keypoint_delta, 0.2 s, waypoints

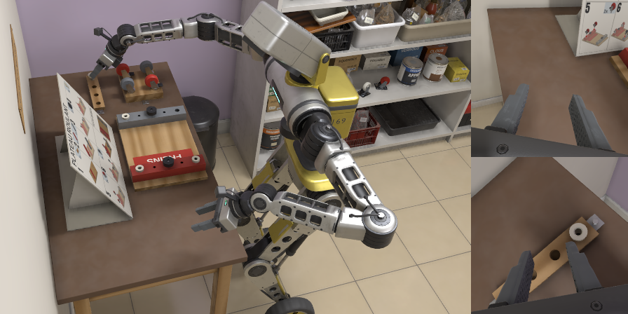R -414 1266 1709, -59 81 2, 16 9 98, 40. L -3 1200 982, -78 61 12, 15 0 99, 50. Base. Camera 2169, 6 70 72, 100 -8 0

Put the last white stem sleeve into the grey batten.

R474501521502506524510498523 L499499501502503499502503499 B500500500
